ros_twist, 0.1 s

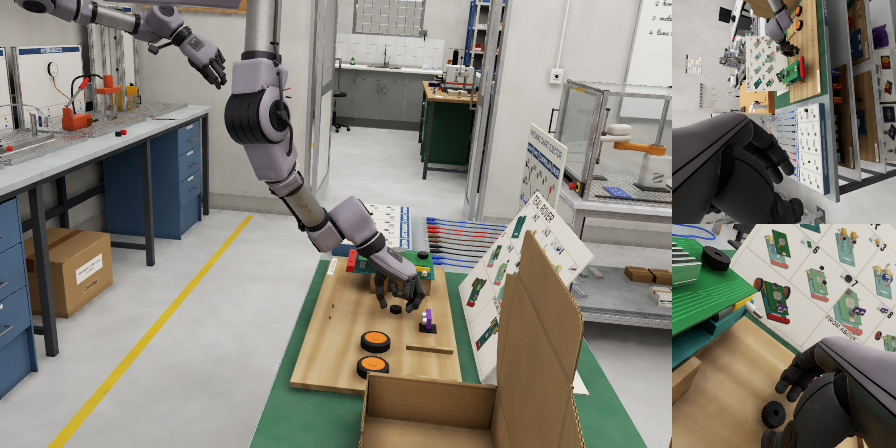R 222 -439 38, 1 -3 -100, 49 -87 3, 39, tips 15 20 124, 23 74 125, 5 74 125, -11 40 66, -27 38 59. L 400 310 431, 65 0 -76, 13 98 11, 24, tips 15 -27 124, 22 -66 125, 5 -67 125, -11 -40 66, -27 -38 59. Base. Camera -817 -988 597, 78 54 -31, 58 -81 6

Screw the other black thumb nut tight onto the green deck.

right_twist: {linear: {x: -0.001, y: 0.009, z: -0.013}, angular: {x: 0.00, y: 0.00, z: 0.00}}
right_gripper: {position: 0.039}
right_thumb: {thumb_x: 0.000, thumb_y: 0.000, thumb_z: 0.000}
right_index: {index_x: 0.000, index_y: 0.000, index_z: 0.000}
right_middle: {middle_x: 0.000, middle_y: 0.000, middle_z: 0.000}
right_ring: {ring_x: 0.000, ring_y: 0.000, ring_z: 0.000}
right_little: {little_x: 0.000, little_y: 0.000, little_z: 0.000}
left_twist: {linear: {x: 0.000, y: 0.000, z: 0.000}, angular: {x: 0.00, y: 0.00, z: 0.00}}
left_gripper: {position: 0.025}
left_thumb: {thumb_x: 0.000, thumb_y: 0.000, thumb_z: 0.000}
left_index: {index_x: 0.000, index_y: 0.000, index_z: 0.000}
left_middle: {middle_x: 0.000, middle_y: 0.000, middle_z: 0.000}
left_ring: {ring_x: 0.000, ring_y: 0.000, ring_z: 0.000}
left_little: {little_x: 0.000, little_y: 0.000, little_z: 0.000}
cmd_vel: {linear: {x: 0.000, y: 0.000}, angular: {z: 0.00}}
